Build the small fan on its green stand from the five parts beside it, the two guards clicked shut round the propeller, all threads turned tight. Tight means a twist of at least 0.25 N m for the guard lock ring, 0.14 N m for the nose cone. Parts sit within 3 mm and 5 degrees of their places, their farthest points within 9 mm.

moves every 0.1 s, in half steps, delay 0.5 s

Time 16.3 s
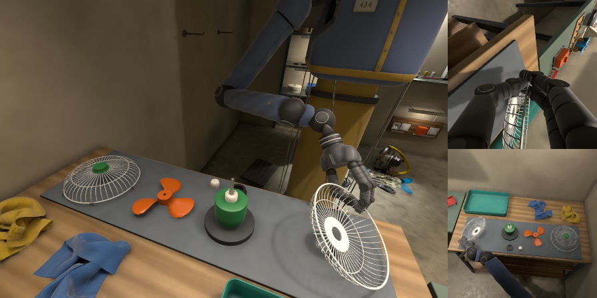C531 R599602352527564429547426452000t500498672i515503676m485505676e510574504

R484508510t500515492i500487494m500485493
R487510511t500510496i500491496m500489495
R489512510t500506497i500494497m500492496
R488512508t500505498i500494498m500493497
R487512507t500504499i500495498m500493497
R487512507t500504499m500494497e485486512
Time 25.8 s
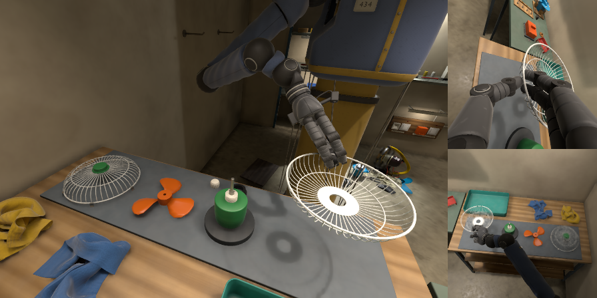C531 R567565357539562432461444427000t500490675i515509678m485507677e485550507

R494498502
hold
hold
hold
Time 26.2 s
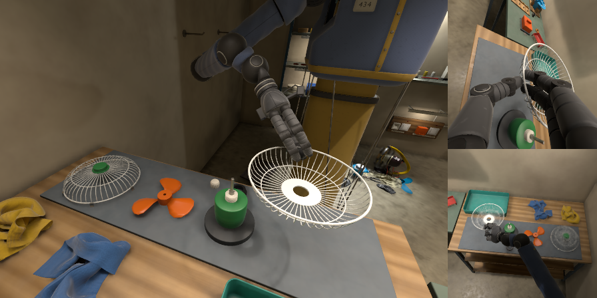C531 R550565360541560431462443427000t500490675i515509678m485507677e480543517

hold
hold
R484496510
R461496520
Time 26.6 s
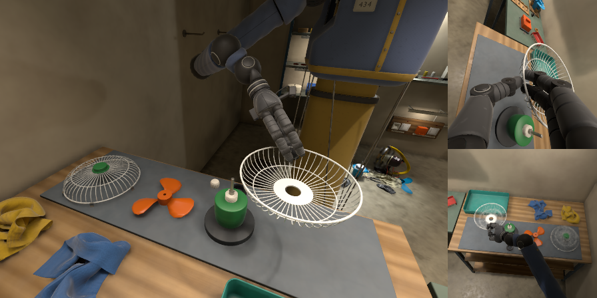C531 R548565360541559431462442428000t500490675i515509678m485507677e480542518

R437496533
R423498540
R417498542497500499500
R417500542t500532481m500472484
R430510536
R446524528
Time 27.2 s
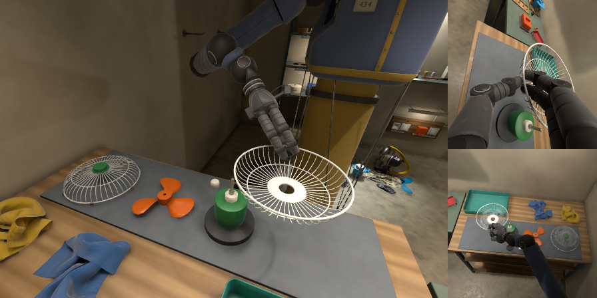C531 R541564363541559431462442428000t500490675i515509678m485507677e477537526

R469540515
R489552506
R501552502
R505546502
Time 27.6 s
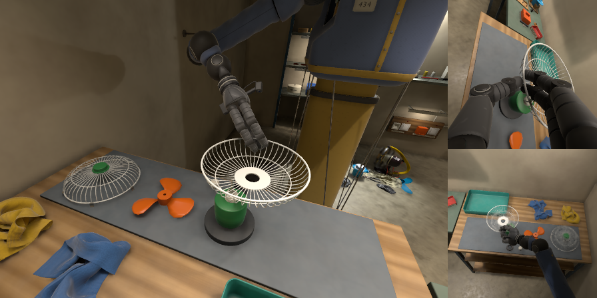C531 R523565372542559431462442428000t500490675i515509678m485507677e473525540

R503536501
R503526501
R503520501
R503518501
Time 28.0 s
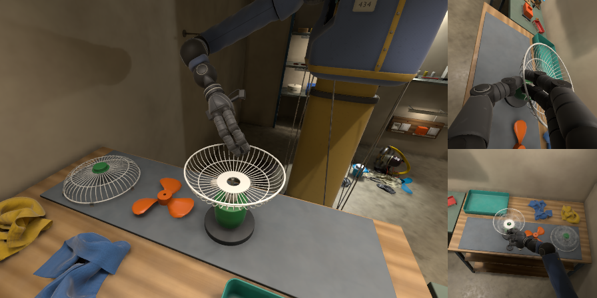C531 R516575375542558431462442428000t500490675i515509678m485507677e475527543

R503510501
hold
hold
R504496501500502500500t500525487i500475486m500478488
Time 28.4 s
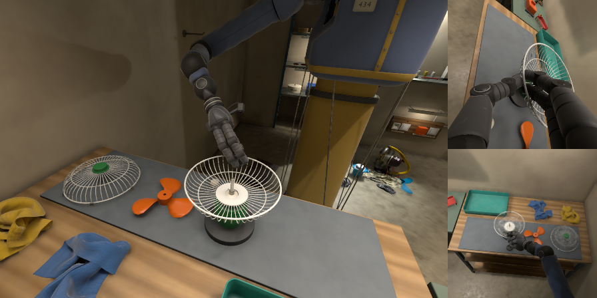C531 R516583375542559431462442428000t500490675i515509678m485507677e477530544

R504496501502502499500t500509496i500491496m500492496
R503496501500500500500t500499500i500501500m500501500
R503494503t500498500i500502500m500502500
R504476511t500497500i500503500m500503500
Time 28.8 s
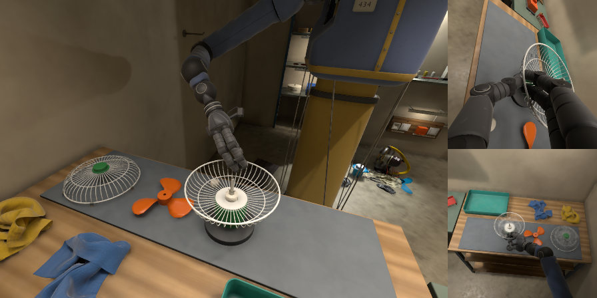C531 R516586375542559431462442428000t500490675i515509678m485507677e478531544

R508454523499498504500t500501499i500499499m500499499
R511442532500490517500t500496500i500504500m500505500
R513442538500480530500t500485501i500514500m500515500
R512458534500472542500t500476502i500522500m500524501
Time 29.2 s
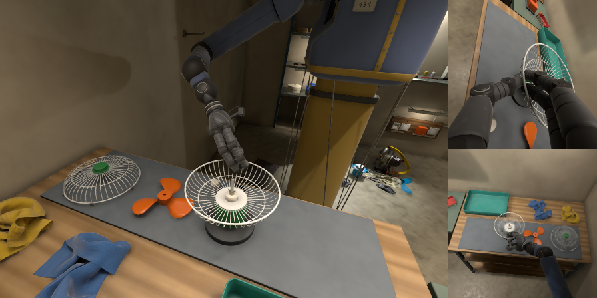C531 R517586375541559431461442428000t500488675i515511679m485509677e478531544

R512482528504466552500t500477501i500523500m500524501
R509504520504460554500t500486500
R507520514506458553500
R506532511507456550500
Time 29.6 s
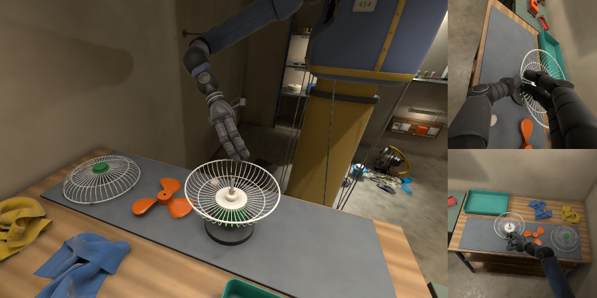C531 R518576380539562432470439426006t500485675i515514678m485513677e472519547

R507540508511452549500
R506546506512452547500
R508548504514452546500
R506548500517450543500
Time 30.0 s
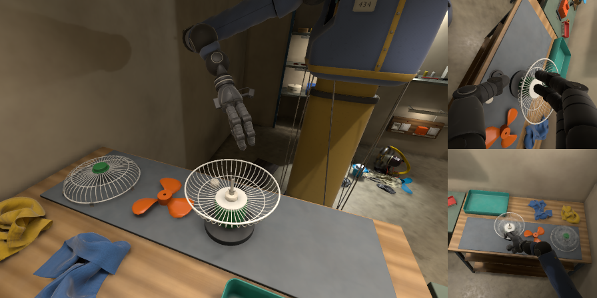C531 R519575386529577443515438423055t500460677i515537679m485538678e468515538

R504546494519450540500
R504536492518460532500e494500413
R504526492515468524500e481466424
R501520491513472519500e478454433
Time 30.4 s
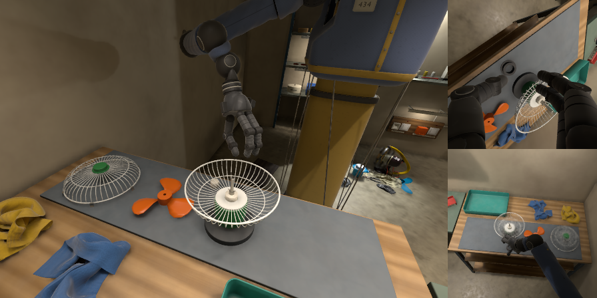C531 R520585388517589457561457434057t500460676i515539678m485539678e468522522

R501518491512474517500e480454437
R501516491512478515500e483456440
R501510491508484512500e488464453
R502502495504492505500e492474477
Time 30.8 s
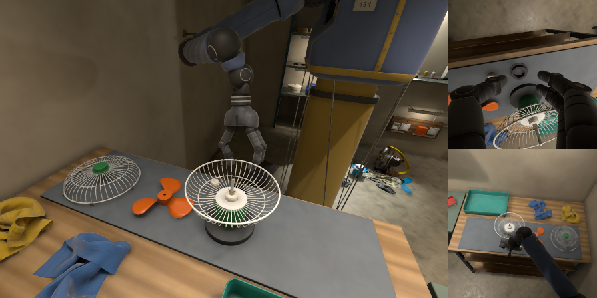C531 R520594387504596472588484456057t500460676i515539678m485539678e467522503

Re492480496
Re494482500
R503496501500500500500
R503498501
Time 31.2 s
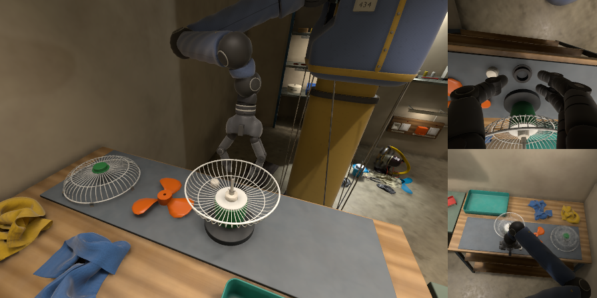C531 R519599385496598480596498473057t500460676i515539678m485539678e463513490

hold
hold
R504516492e496492499
R503536484498500501500e495484491
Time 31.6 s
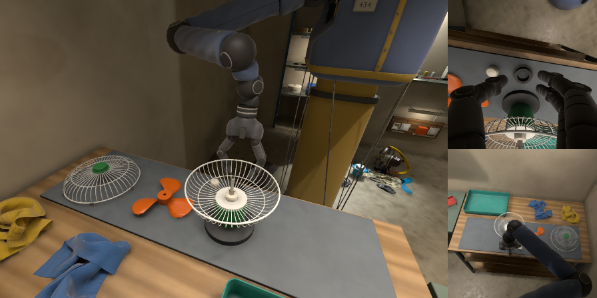C531 R519599385495598481597500475057t500460676i515539678m485539678e462510488

R502540482e495484491
R501534485498500501500e495488493
R500530489498500501500e499498498
R499526492e501506502
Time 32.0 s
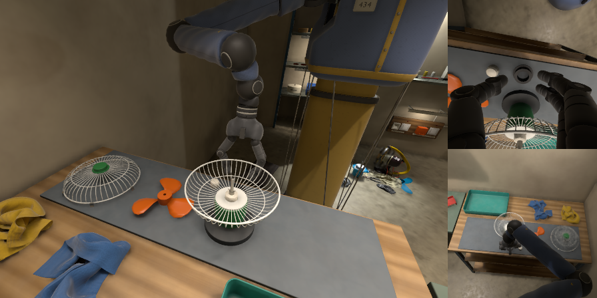C531 R519600384495598481597500475057t500460676i515539678m485539678e462509487

R501514496
R502502499
hold
hold
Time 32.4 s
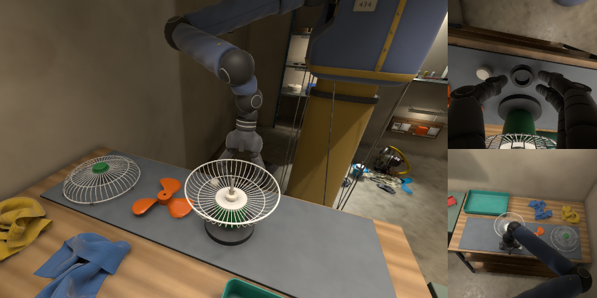C531 R519609380495598480597500475057t500460676i515539678m485539678e462507484

hold
Rt500505500i500495500m500495500
hold
Ri500495500m500495500
Rt500505500i500495500m500495500
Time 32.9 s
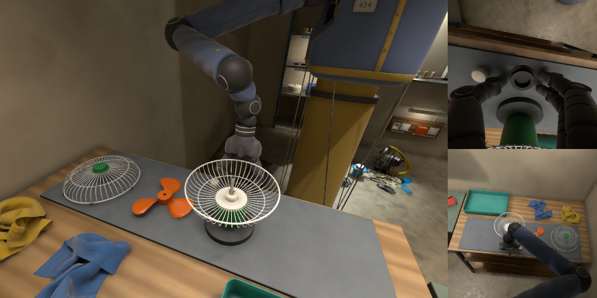C531 R519611379495598480597500475057t500460676i515539678m485539678e462508484

Rt500501500i500499500m500499500
Rt500504499i500497499m500497499
Rt500505499i500495499m500496499
hold
R503498503502500499500
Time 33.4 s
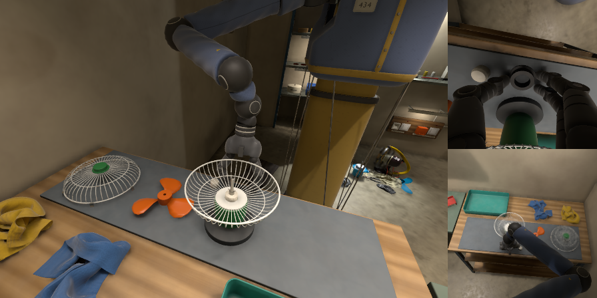C531 R519611379495598480597500475047t500465676i515535678m485534678e462508484

R505496509508502499500m500496500e499490485
R507496513512502498500m500496499e499482475
R508498512514502497500t500504499e499482473
R507498513514502497500m500496499e499484473
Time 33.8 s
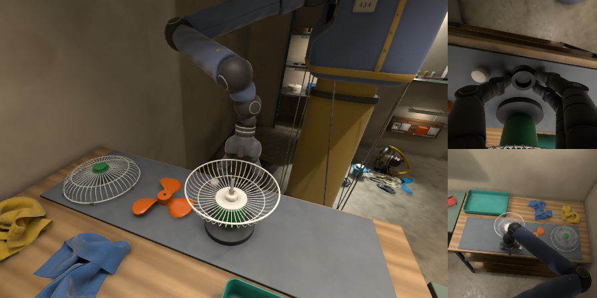C531 R519611379495598480597500475042t500468676i515532677m485532678e462508484

R505498515516502497500e501486472
R505498513516502497500e501484472
R507498513514502497500e499482475
R505498509510502499500e499482479
